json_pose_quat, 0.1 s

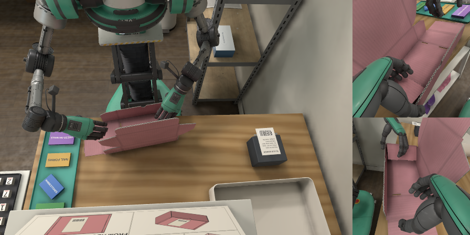R 428 -169 883, -37 19 -91, 40 92 2, 59, tips 15 10 125, 21 85 126, 4 85 126, -13 85 122, -27 88 109. L 377 98 846, -18 -27 -95, -86 51 2, 71, tips 15 -4 124, 21 -90 126, 4 -90 125, -13 -90 122, -27 -91 108. Base. Camera 818 49 1696, -42 11 -90, 15 99 5
{"right": {"position": [0.428, -0.169, 0.883], "rotation": [0.207, -0.198, -0.957, -0.055], "gripper": 0.059, "thumb": [0.015, 0.010, 0.125], "index": [0.021, 0.085, 0.126], "middle": [0.004, 0.085, 0.126], "ring": [-0.013, 0.085, 0.122], "little": [-0.027, 0.088, 0.109]}, "left": {"position": [0.377, 0.098, 0.846], "rotation": [0.147, 0.488, -0.857, 0.074], "gripper": 0.071, "thumb": [0.015, -0.004, 0.124], "index": [0.021, -0.090, 0.126], "middle": [0.004, -0.090, 0.125], "ring": [-0.013, -0.090, 0.122], "little": [-0.027, -0.091, 0.108]}, "base": [0.000, 0.000, 0.000]}

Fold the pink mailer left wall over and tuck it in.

{"right": {"position": [0.431, -0.125, 0.860], "rotation": [0.137, -0.121, -0.982, -0.036], "gripper": 0.083, "thumb": [0.015, -0.002, 0.125], "index": [0.021, 0.096, 0.126], "middle": [0.004, 0.096, 0.126], "ring": [-0.013, 0.096, 0.122], "little": [-0.027, 0.096, 0.106]}, "left": {"position": [0.377, 0.098, 0.845], "rotation": [0.150, 0.489, -0.856, 0.074], "thumb": [0.015, -0.005, 0.124], "index": [0.021, -0.089, 0.126], "middle": [0.004, -0.091, 0.125], "ring": [-0.013, -0.090, 0.123], "little": [-0.027, -0.084, 0.110]}}
